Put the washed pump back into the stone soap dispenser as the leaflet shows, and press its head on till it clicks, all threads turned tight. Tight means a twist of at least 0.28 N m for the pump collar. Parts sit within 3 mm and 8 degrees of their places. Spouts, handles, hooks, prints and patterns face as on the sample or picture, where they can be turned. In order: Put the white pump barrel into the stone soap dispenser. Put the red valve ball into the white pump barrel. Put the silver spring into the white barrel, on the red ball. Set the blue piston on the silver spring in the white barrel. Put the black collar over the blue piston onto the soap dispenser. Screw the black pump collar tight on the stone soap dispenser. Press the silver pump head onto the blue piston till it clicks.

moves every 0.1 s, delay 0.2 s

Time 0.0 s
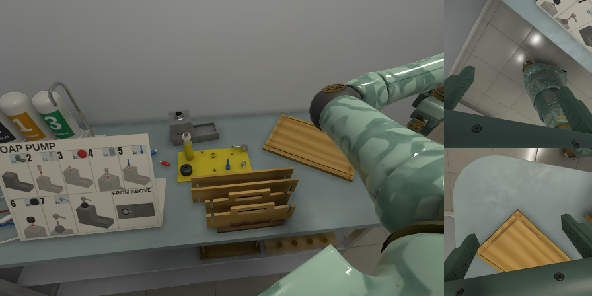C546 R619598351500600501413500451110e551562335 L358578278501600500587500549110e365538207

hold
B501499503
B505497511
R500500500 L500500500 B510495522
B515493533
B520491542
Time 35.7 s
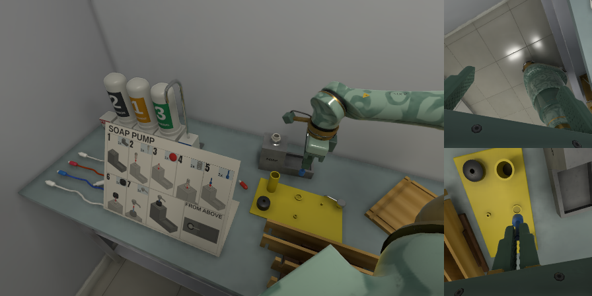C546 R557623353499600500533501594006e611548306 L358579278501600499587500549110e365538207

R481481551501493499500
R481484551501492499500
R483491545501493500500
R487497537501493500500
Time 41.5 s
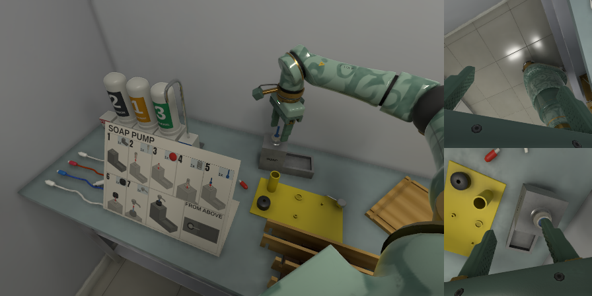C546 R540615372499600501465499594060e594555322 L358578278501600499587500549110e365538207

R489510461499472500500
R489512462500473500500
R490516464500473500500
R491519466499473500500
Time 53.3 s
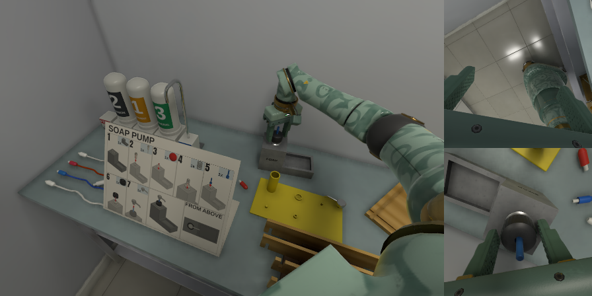C546 R544630388499600500412499453052e580571325 L358578278501600500587500549110e365538207

R500499500500442500500
R500499499500441500500
R500499500500442500500
R500499500500442500500
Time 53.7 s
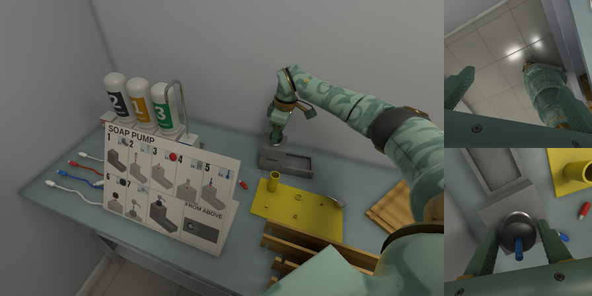C546 R544630388500600499474499403052e581568326 L358578278501600499587500549110e365538207

R501499500500442500500
R500499499500442500500
R500499499500442500500
R500499500500442500500
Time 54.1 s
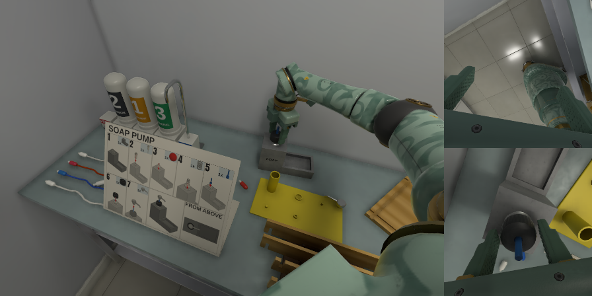C546 R544630388500600499554499416052e581564327 L358578278501600499587500549110e365538207

R500499500500442500500
R500499500500442500500
R500499500500442500500
R501499499500442500500
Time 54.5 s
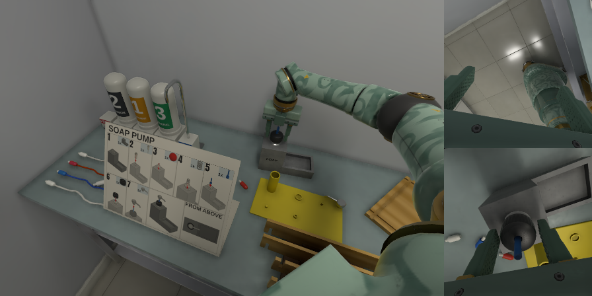C546 R544630388500600500599500483052e582562327 L358578278501600499587500549110e365538207

R500499499500441500500
R500500500500441500500
R500499500500442500500
R500499500500442500500
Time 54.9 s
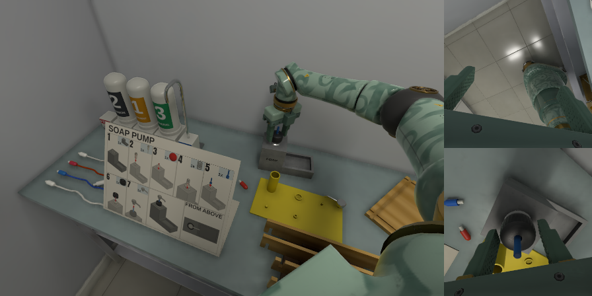C546 R544630388500600500584500554052e582560328 L358578278501600499587500549110e365538207

R500499500499442500500
R500500500499442500500
R500499500500442500500
R500499499500442500500
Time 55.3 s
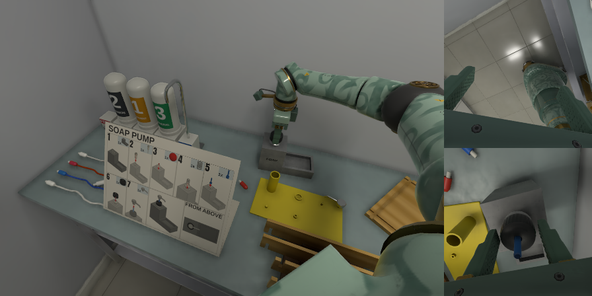C546 R544630388500600500517500598052e582558328 L358578278501600499587500549110e365538207

R500499499500442500500
R500499499500441500500
R500499500500444500500
R500499500500455500500
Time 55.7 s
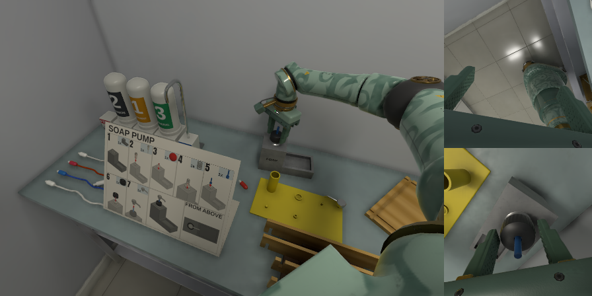C546 R544630387500600500438500579052e582556329 L358578278501600499587500549110e365538207

R500500500500468500478
R501499500500483500500
hold
R500499500500499500500
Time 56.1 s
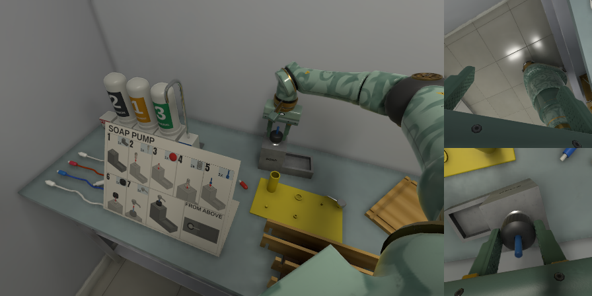C546 R544630388499600500405499530043e582554329 L358578278501600500587500549110e365538207

R500499500500503500500
R500500500500522500500
R500500500500543500500
R500500499500555500500
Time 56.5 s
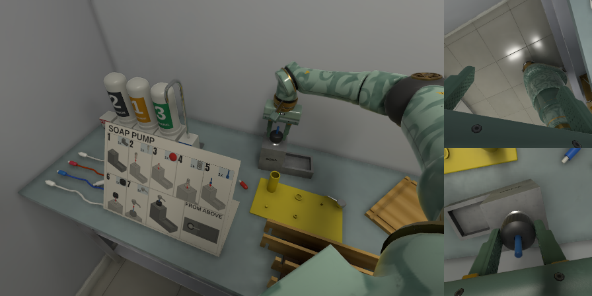C546 R544630388500600500408499540043e582554329 L358578278501600500587500549110e365538207

R501500499500557500500
R501500499500556500500
R501500499500556500500
R500500499500557500500
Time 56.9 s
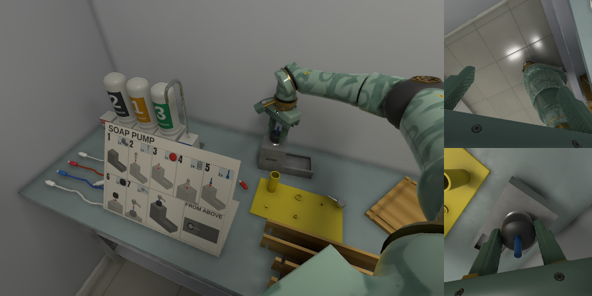C546 R544630388500600500455500590043e582555329 L358578278501600499587500549110e365538207

R500500499500556500500
R501500499500556500500
R501500499500557500500e500508498
R501500499500557500500
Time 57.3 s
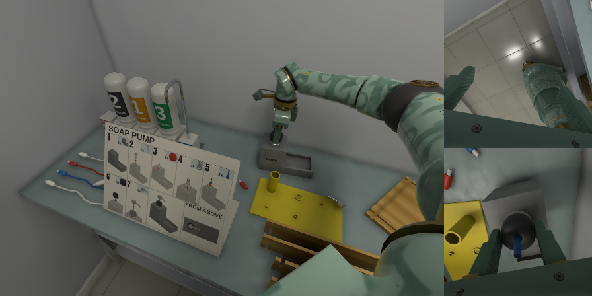C546 R544630388500600500543500590043e582558328 L358578278501600499587500549110e365538207

R500500499501557500500
R500500499501556500500
R500500499500556500500
R500500500500556500500
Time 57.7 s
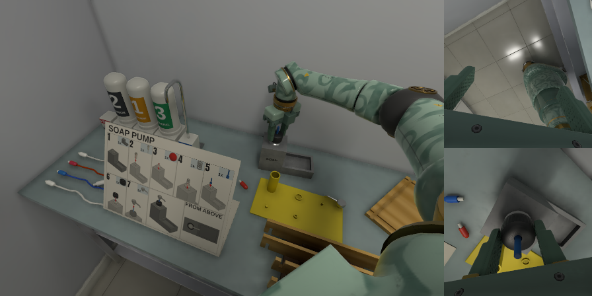C546 R544630388500600499595500530043e582560328 L358578278501600499587500549110e365538207

R500500500501556500500
R500500499501557500500
R500500499500556500500
R500500499500556500500
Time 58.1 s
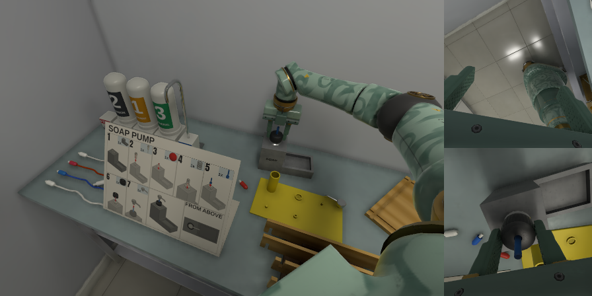C546 R544630388500600499592500461043e581562327 L358578278501600499587500549110e365538207

R500500500500556500500
R500500500500557500500
R500500500500556500500
R500500500500556500500
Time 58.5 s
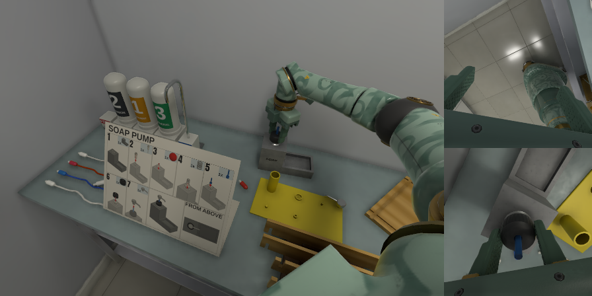C546 R544630388499600499526499403043e581565326 L358578278501600500587500549110e365538207

R500500500500556500500
R500500500500557500500
R500500500500557500500e497511497
R500500500500557500500
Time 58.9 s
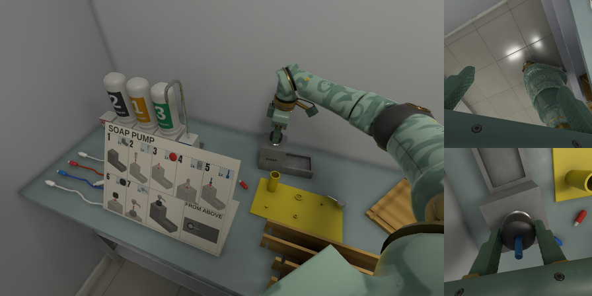C546 R544630388499600500448499415043e581568326 L358578278501600499587500549110e365538207

R500500500500552500500
R500500500500534500500
hold
hold
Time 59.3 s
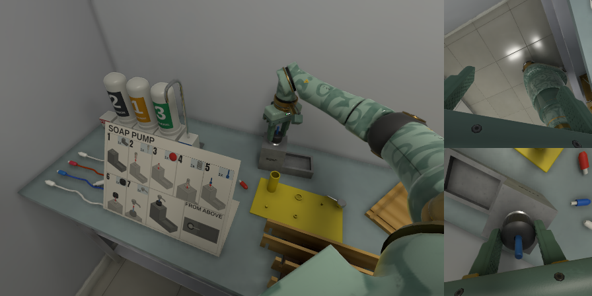C546 R544630388499600500406499467043e580571325 L358578278501600500587500549110e365538207

R501500500500500500500
R501500500500500500510
R501500500500500500508
R500499499500496500500
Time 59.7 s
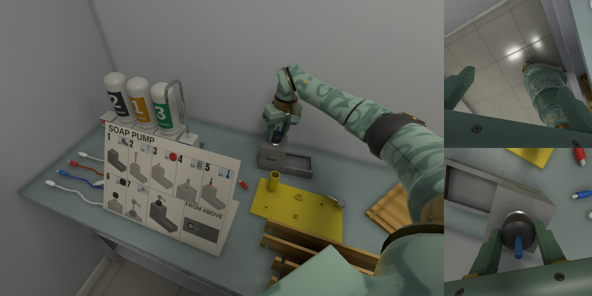C546 R544630388499600500405499469045e580571325 L358578278501600500587500549110e365538207

R500499499500477500500
R500499499500456500500
R500500500500444500500
R500499500500442500500
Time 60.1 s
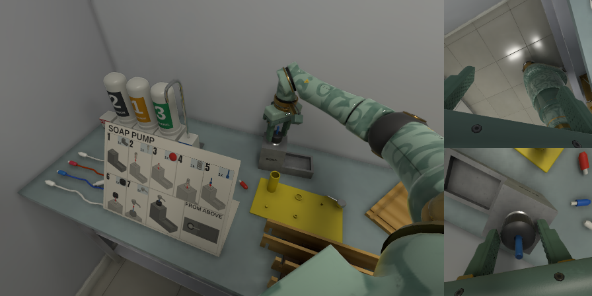C546 R544630388499600500419499441051e580570325 L358578278501600499587500549110e365538207

R500499500500442500500
R500499500500442500500
R500500500500442500500
R501500499500441500500
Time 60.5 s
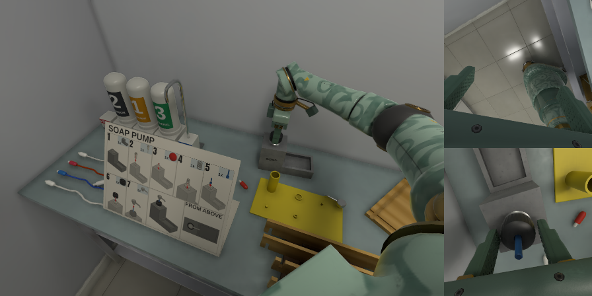C546 R544630388499600499479499402051e581567326 L358578278501600499587500549110e365538207

R501499499500441500500
R500499500500442500500
R500500500500442500500
R500499500500442500500
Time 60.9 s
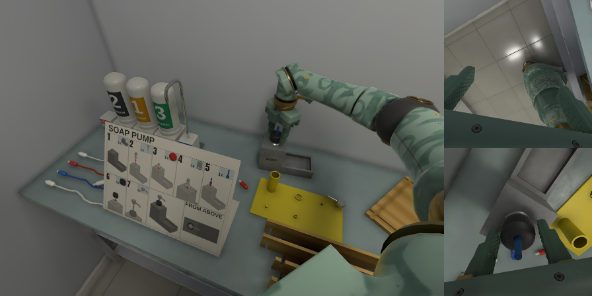C546 R544630388500600499567499426051e581563327 L358578278501600499587500549110e365538207

R500499499500442500500
R500499499500442500500
R500500500500442500500
R500500500500441500500
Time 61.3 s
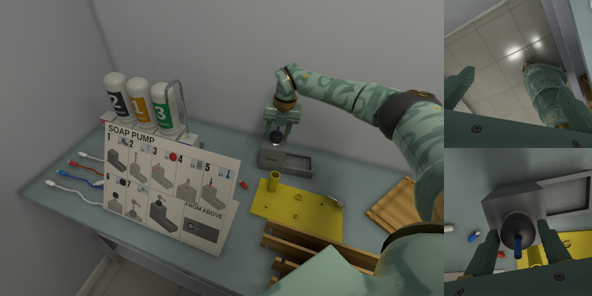C546 R544630388501600499600499499051e581561328 L358578278501600499587500549110e365538207

R500499500500442500500
R500499499500442501500
R500499500500442501500
R501500500500442500500
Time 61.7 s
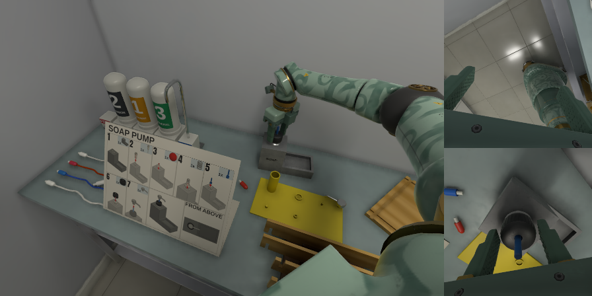C546 R544630388500600500568500574051e582558328 L358578278501600499587500549110e365538207

R500500500500442500500
R500500500500442500500
R500499500500442500500
R501499500500442500500
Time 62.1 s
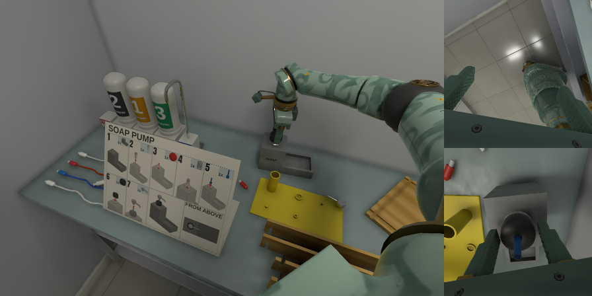C546 R544630388500600500501500600051e582557328 L358578278501600499587500549110e365538207

R500499499500442500500
R500500500500444500500
R500500500500454500500
R500500499500467500479
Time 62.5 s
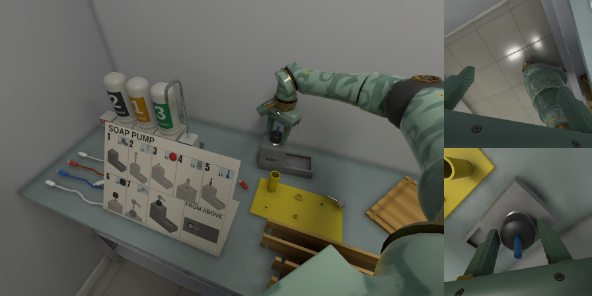C546 R544630388499600500421499561051e582555329 L358578278501600499587500549110e365538207

R500499499500483500500
R500499500500494500500
hold
R500499500500504500500
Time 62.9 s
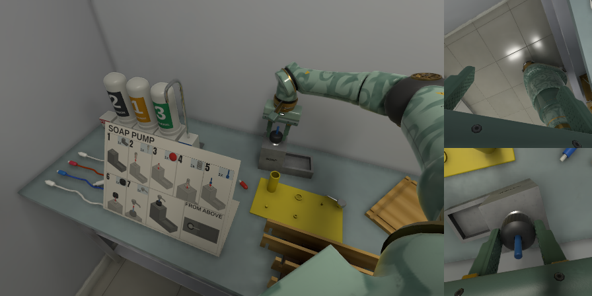C546 R544630388499600500406499534043e582554329 L358578278501600499587500549110e365538207

R500499500500522500500
R500499500500543500500
R500499500500553500500
R500499500500555500500
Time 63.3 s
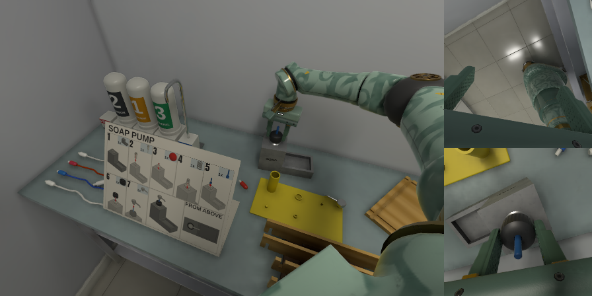C546 R544630388499600500421499561043e582555329 L358578278501600499587500549110e365538207

R500499499500556500500
R500499499500556500500
R500499499500556500500
R500499499500556500500
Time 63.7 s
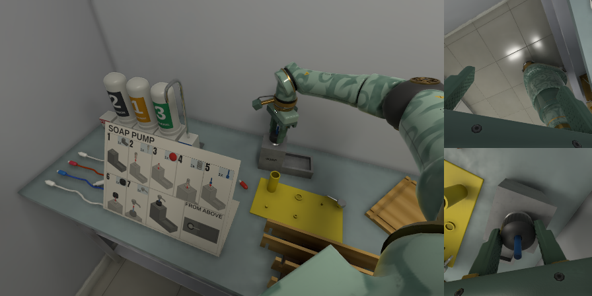C546 R544630388500600500488500599043e582556329 L358578278501600499587500549110e365538207

R500499499500556500500
R500499499500555500500
R501499499500556500500e500509497
R501499499500556500500
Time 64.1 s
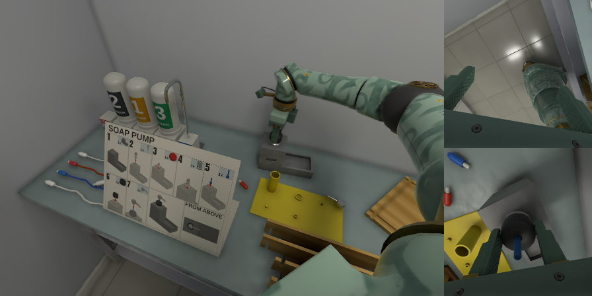C546 R544630388500600500563500578043e582558328 L358578278501600499587500549110e365538207

R500499499500556500500
R500499499500556500500
R500499499500555500500
R500499499500556500500
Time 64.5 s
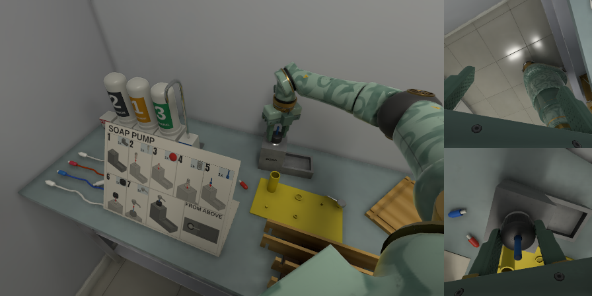C546 R544630388500600499600500509043e581562327 L358578278501600499587500549110e365538207

R500499499500556500500
R500499499500556500500
R500499499500555500500
R500499499500556500500
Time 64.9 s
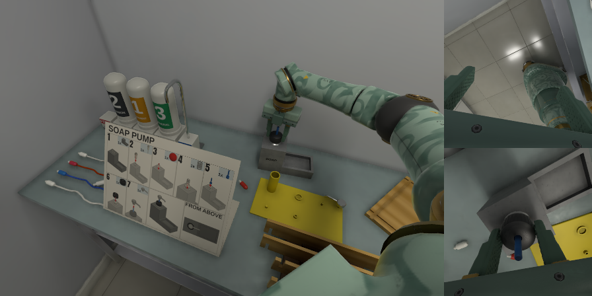C546 R544630388500600499576500435043e581564327 L358578278501600499587500549110e365538207

R500499499500556500500
R501499499500556500500
R501499499500555500500
R501499499500556500500
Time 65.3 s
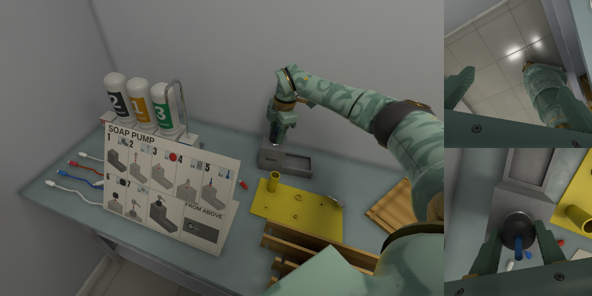C546 R543630388499600499505499400043e581566326 L358578278501600499587500549110e365538207

R500499500500556500500
R500499500500556499500
R500499499500556499500
R500499499500552500500
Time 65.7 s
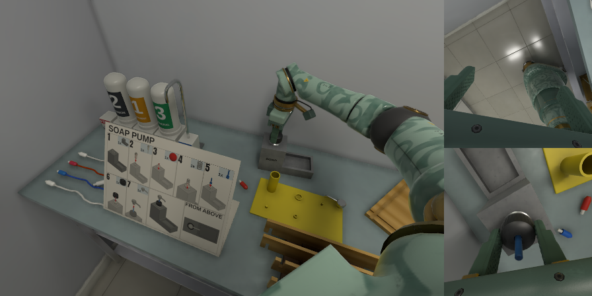C546 R543630388499600499432499427043e580569325 L358578278501600499587500549110e365538207

R500499499500533500500
hold
R500499499500502500500
hold
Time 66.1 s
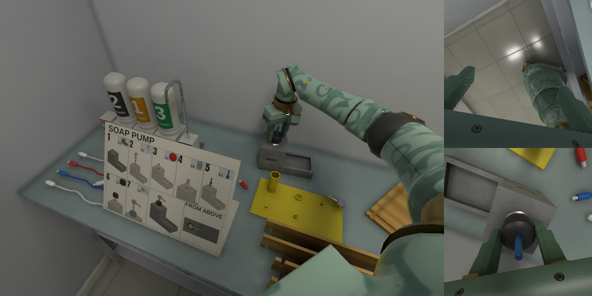C546 R544630388499600500405499468043e580571325 L358578278501600499587500549110e365538207

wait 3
R500499499500500499510
R500499499500500499508
hold
hold
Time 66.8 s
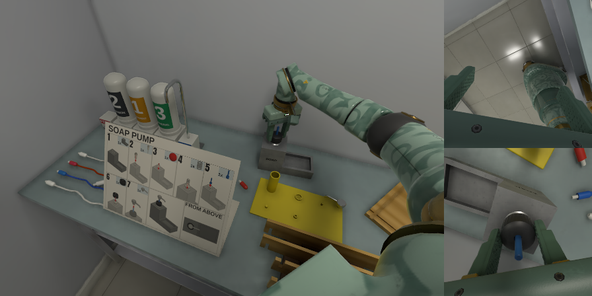C546 R543630388500600500405499468053e579571325 L358578278501600499587500549110e365538207

R501500500500487500500
R501500500500465501500
R500499500500449501500
R500499500500443500500
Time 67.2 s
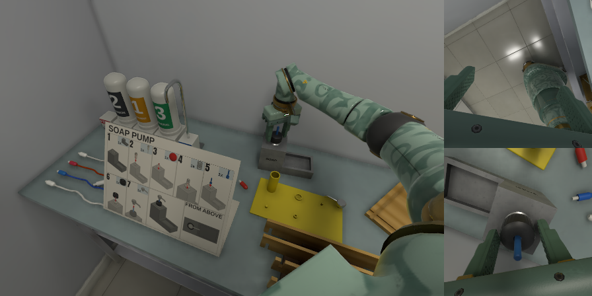C546 R544630388500600500407500462051e580571325 L358578278501600499587500549110e365538207

R500499500500442500500
R500499500500442500500
R500499500500442500500
R501500499500442500500
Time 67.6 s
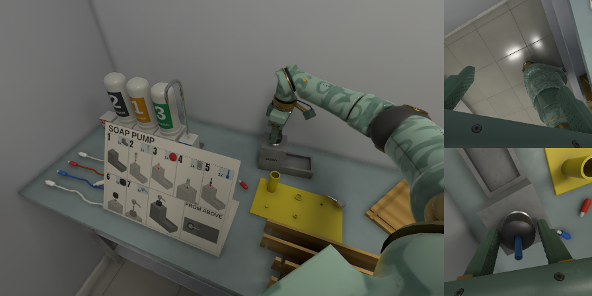C546 R543630388499600499460499408051e580567326 L358578278501600499587500549110e365538207

R501500499500442500500
R500499500500442500500
R500499500500442500500
R500499500500442500500
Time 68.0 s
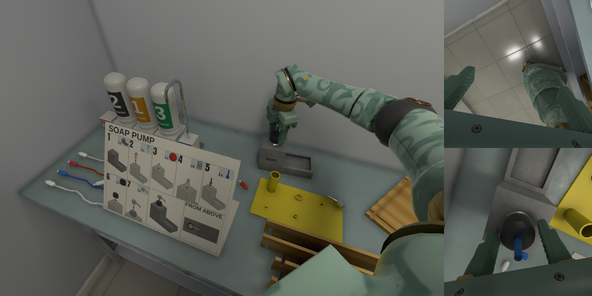C546 R544630388500600499550499414051e581564327 L358578278501600499587500549110e365538207

R500500499500442500500
R500500500500442500500
R501499500500442500500
R500499500500442500500
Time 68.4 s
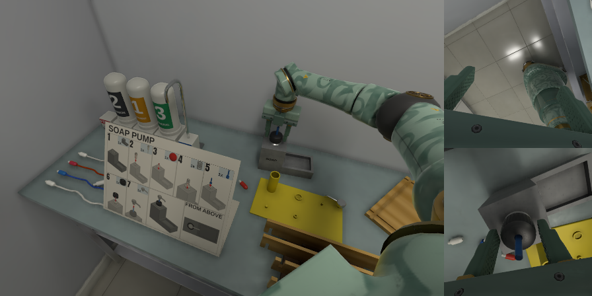C546 R544630388500600499598499480051e581561328 L358578278501600499587500549110e365538207

R500499499500442500500
R500500500500441500500
R501499500500442500500
R500499500499442500500
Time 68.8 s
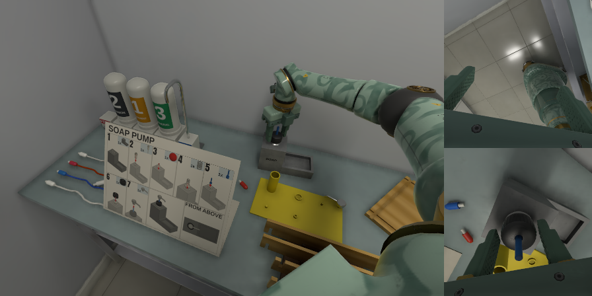C546 R544630388501600500581499559051e582559328 L358578278501600499587500549110e365538207

R500499500499442500500
R500500500500442500500
R500500499500442500500
R500499499500442500500
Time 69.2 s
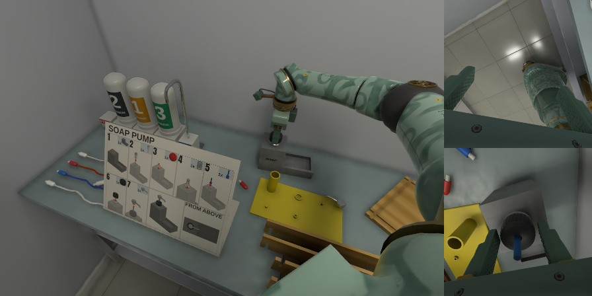C546 R544630388500600500521500598051e581557329 L358578278501600499587500549110e365538207

R500499500500442500500
R500500500500442500500
R500500500499449500500
R500499500499460500500
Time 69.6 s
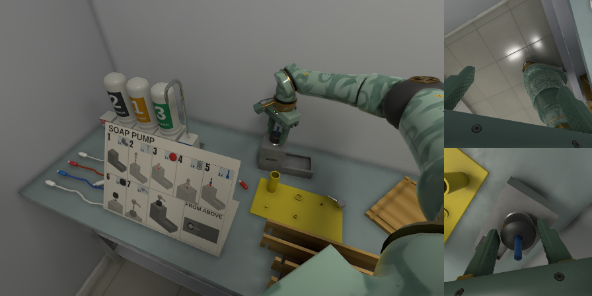C546 R543630388500600501442499581051e582555329 L358578278501600499587500549110e365538207

R500499500500475500479
R500500499500489500500
R500500499
hold
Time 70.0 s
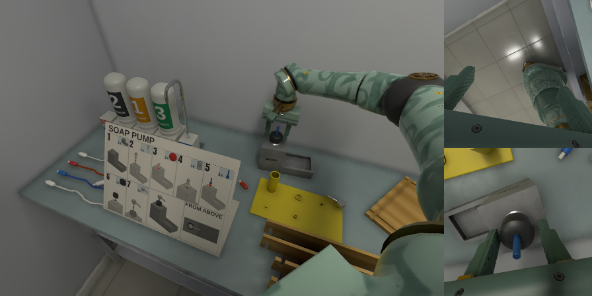C546 R544630388500600500406500534043e581554329 L358578278501600499587500549110e365538207

R500501499500512500500
R500503499500533500500
R500505499500548500500
R500506499500554500500
